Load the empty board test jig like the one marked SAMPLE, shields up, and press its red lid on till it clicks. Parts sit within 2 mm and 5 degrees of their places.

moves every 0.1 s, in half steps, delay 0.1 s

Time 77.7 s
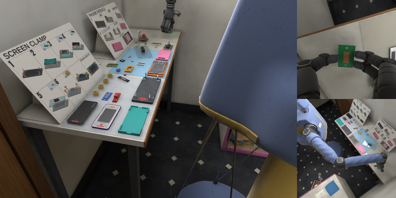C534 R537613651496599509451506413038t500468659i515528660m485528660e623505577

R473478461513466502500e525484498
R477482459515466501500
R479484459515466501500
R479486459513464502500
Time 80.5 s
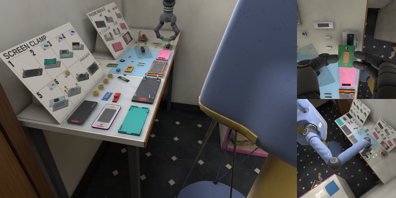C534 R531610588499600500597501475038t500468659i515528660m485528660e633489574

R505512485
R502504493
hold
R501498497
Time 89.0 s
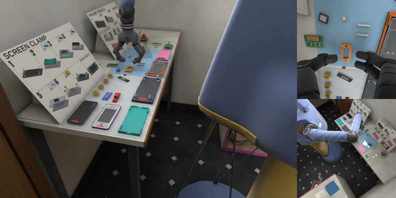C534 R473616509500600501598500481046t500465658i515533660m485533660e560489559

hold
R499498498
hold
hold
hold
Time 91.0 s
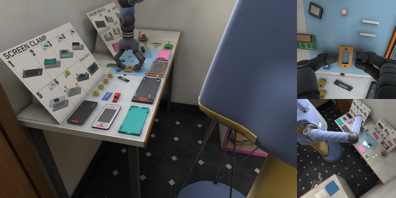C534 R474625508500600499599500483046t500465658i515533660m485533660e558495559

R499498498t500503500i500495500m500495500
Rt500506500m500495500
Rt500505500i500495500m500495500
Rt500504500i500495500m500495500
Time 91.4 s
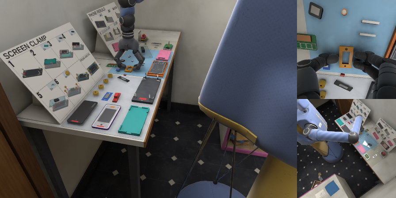C534 R473625508500600499599500483037t500469658i515529660m485529660e558495559

Rt500503500i500495500m500495500
Rt500503500i500495500m500495500
Rt500498500i500500501m500500501
Rt500501499i500498499m500498499
Rt500504498i500497498m500496498
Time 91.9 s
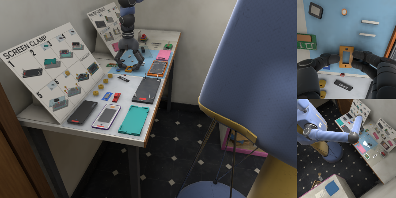C534 R474625508500600499599500483031t500471658i515524660m485524660e558495559

Rt500502499i500498499m500498499
Rt500505499i500496499m500496499
Rt500505498m500495498
Rt500506498i500495498
Ri500494498m500494498
R499496496
R499482496503500501500t500507497m500493497
R502464499503500503500
R508442505505500509500t500509496i500493497
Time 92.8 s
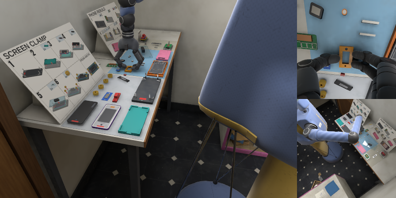C534 R473624508500600500599500483030t500471659i515524660m485524660e558494559

R517428517508500516500
R532426535513500523500e587454528
R546434551517502528500
R552450562520502531500
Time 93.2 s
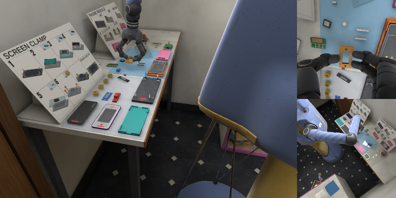C534 R477611513488599506598512483030t500471659i515524660m485524660e570485563

R555466570524502530500
R559478574524502525500e610502528
R560484578525504523500e609510526
R561490580521504516500e608516523
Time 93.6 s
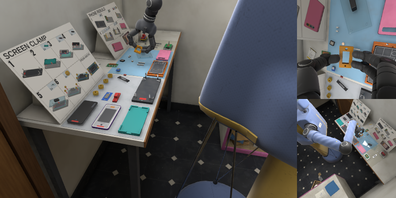C534 R488602528468592522592536486030t500471659i515524660m485524660e595482570

R561496582515504507500e604516518
R562498584512504498500
R562496584509504495500
R560496585504504492500
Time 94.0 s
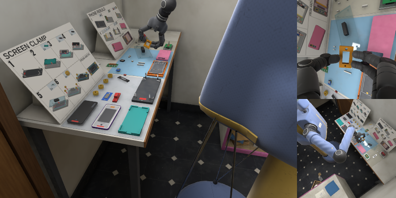C534 R501601547462587533590543489030t500471659i515524660m485524660e616485573

R561498586500504487500e584510502
R559498587491504480500e565502498
R556496584482504474500e545498496
R553500583477504472500e533502499
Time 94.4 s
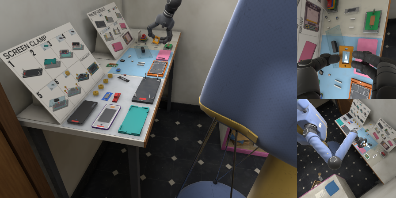C534 R515602566471590532593535486030t500471659i515524660m485524660e633487574

R552504579473502473500e515504499
R552510579472502476500e504506501
R549516578473502478500e492508503
R546528568476502481500
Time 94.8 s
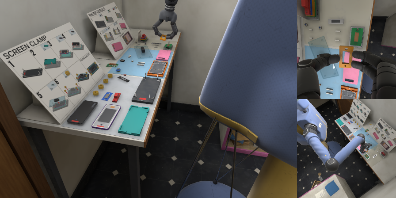C534 R527603584490598514597513480030t500471659i515524660m485524660e638487573

R537536557482500485500
R525536534491500493500
R511528513
R504516501
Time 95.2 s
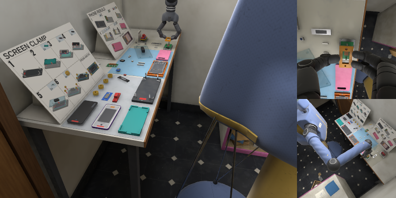C534 R535611596500600500598500478030t500471659i515524660m485524660e636490574

R499506498
hold
hold
R501496497
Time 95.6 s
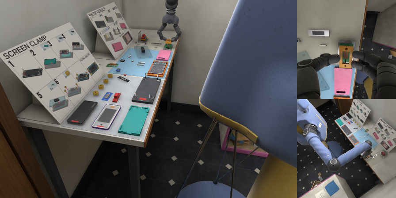C534 R535614596500600500598500478030t500471659i515524660m485524660e636492575

hold
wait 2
R499496496
hold
hold
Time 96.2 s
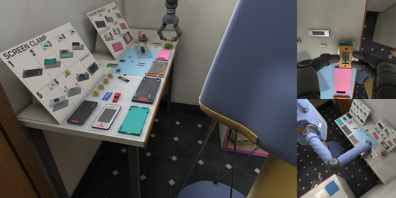C534 R535614596500600501598500478030t500471659i515524660m485524660e636492575

hold
Rt500509495i500494498m500494498
hold
R501500497
R501504497
R501506497
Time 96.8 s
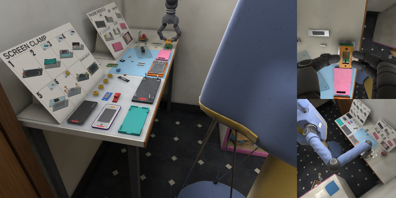C534 R535614596500600501598500478030t500472659i515524661m485524661e636492575

R499508496
R499508496
R501508497
R501508497
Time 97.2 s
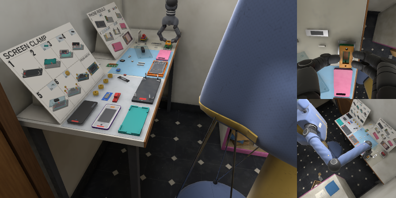C534 R535616596500600500598500478030t500472658i515524661m485524661e635493575

R501508497
R501508497
R501506497500500500500
R501506497
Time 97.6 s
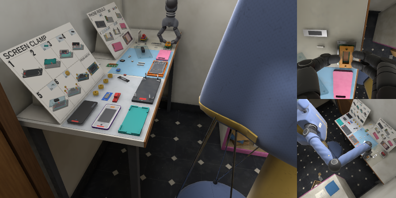C534 R535619596500600500598500478030t500472658i515524661m485524661e635494575

R501508496
R501508496e492502501
R501508497
R501496497
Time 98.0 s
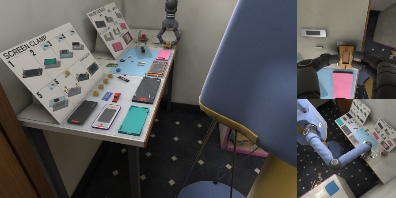C534 R535621596500600500598500478030t500472658i515524661m485524661e634494575

hold
hold
hold
hold
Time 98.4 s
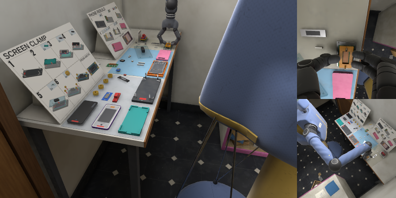C534 R535621596500600500598500478030t500472658i515524661m485524661e634494575

hold
Rt500506497i500496498m500495498
Rt500501500i500499500m500499500
Rt500499500i500501500m500501500
Rt500497500i500503500m500503500
Rt500496500i500505500m500505500
Rt500498500i500505500m500505500
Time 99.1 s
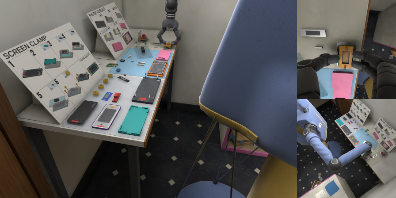C534 R535621596500600500598500478033t500470659i515525661m485525661e634494575

hold
Rt500501500
Rm500500499
Ri500500499
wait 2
R501482496
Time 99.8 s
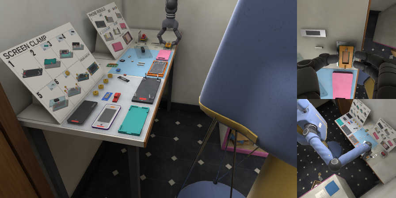C534 R535621596500600500598500478037t500469659i515529660m485529660e634494575

R501462496
R497440492504498501500
R493426481508494505500
R482426456517490511500
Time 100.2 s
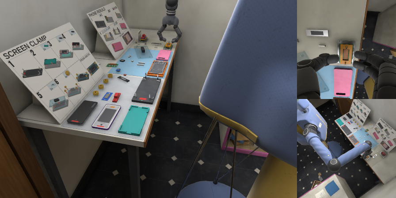C534 R535614596499600501598501478037t500469659i515529660m485529660e636491575

R472438434526486512500
R465458421529486515500
R463474420528484518500
R464484419528484518500e504496499
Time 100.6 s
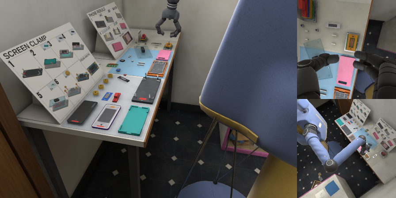C534 R529601584489598518599513489037t500469659i515529660m485529660e642487573

R464488417528482518500e489494500
R461492410525480516500
R457494405522476513500
R455496404513474508500e446498503
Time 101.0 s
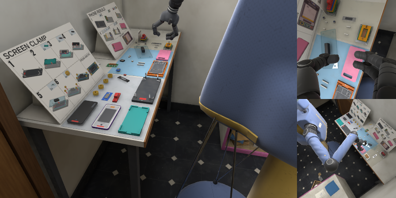C534 R521599567474590534596526506037t500469659i515529660m485529660e639485573

R452498402507474502500e434490500
R451498401503472497500e427488499
R453498400502472495500e425492497
R454496402502472495500e426490495
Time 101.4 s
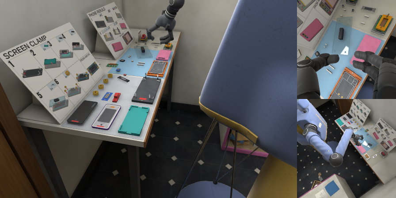C534 R511599547465587535593527527037t500469659i515529660m485529660e623482573

R454498402502470495500e424490491
R452498402503470497500e424492489
R452498402503470497500e421494486
R452498402503468497500e422496484
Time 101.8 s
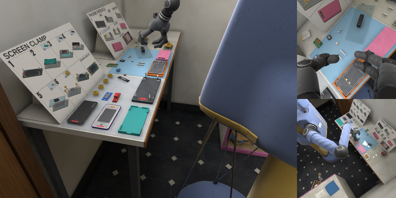C534 R500599527461587529586523546037t500469659i515529660m485529660e603478570

R452496402503468497500e422494479
R452496402503470497500
R452498402504470499500
R452498402504470499500
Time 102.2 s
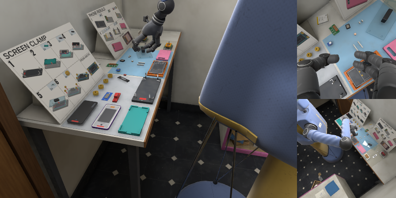C534 R490599506458588523573518565037t500469659i515529660m485529660e583475564

R452498402504470499500e423502468
R452496402504470501500e426498467
R452496402504472499500e426502465
R452498402500474494500e426504461
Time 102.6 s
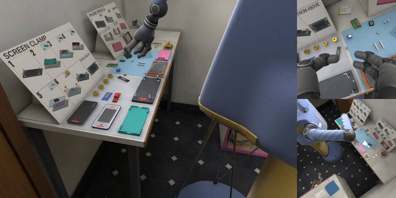C534 R479599486454587516557515580037t500469659i515529660m485529660e564474556

R450500403499474485500
R452504409496476478500
R454506414497478474500
R456514420495480470500
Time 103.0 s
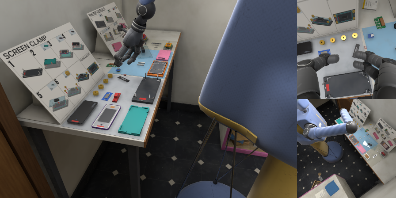C534 R469599465461592508543510590037t500469659i515529660m485529660e546474545

R459520421495482468500e422514437
R461534427497484467500e417522430
R463544433497484467500e416532426
R470558445498486471500e424548436
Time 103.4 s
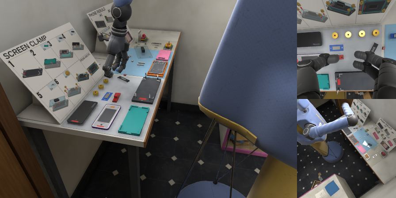C534 R461604449483599502532504595037t500469659i515529660m485529660e528476530

R478564461499488479500e439554450
R488556479500492489500e465540472
R497538491
R501518497500500500500
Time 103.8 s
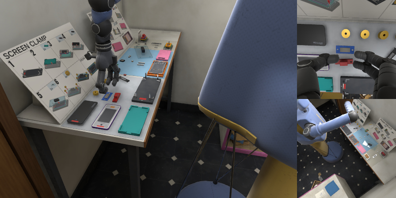C534 R456617441500600500524500597037t500469659i515529660m485529660e515485519

R503508497
R501502497
hold
hold
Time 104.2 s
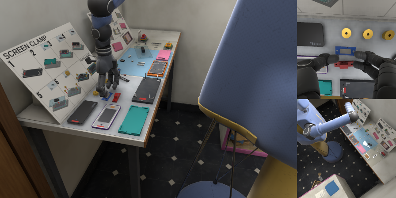C534 R456620440500600500524500597037t500469659i515529660m485529660e514487518

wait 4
R502500499
hold
hold
hold
R499500496
R497502497500498500500
